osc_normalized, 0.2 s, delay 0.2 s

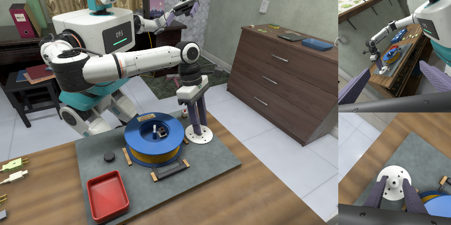R 605 -203 841, 33 -5 -94, -17 -99 0, 42. L 323 271 1068, 12 -96 -26, -91 0 -42, 128. Base. Camera 676 -695 1282, -29 73 -62, 92 40 4

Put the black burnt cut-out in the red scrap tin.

[-0.161, -0.132, 0.196, -0.087, 0.135, 0.365, 0.39, 0.000, 0.000, 0.000, 0.000, 0.000, 0.000, -1.00, 0.000, 0.000, 0.000]
